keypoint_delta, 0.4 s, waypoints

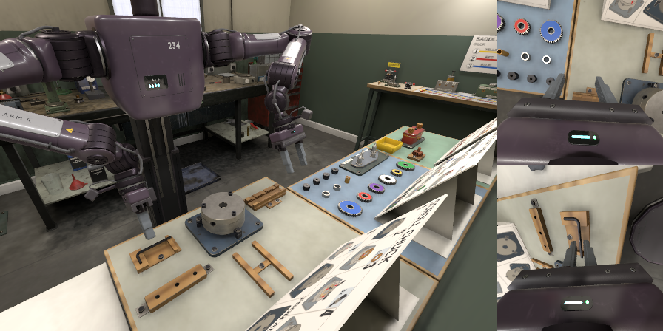R -256 467 455, 31 87 -39, -55 50 67, 13. L 157 372 656, 32 88 -34, -73 0 -68, 60. Base. Camera 1375, 1 49 87, 100 -1 0

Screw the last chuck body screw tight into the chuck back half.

R508524490502500500502500500 L501500500500499500500500500 B500500500
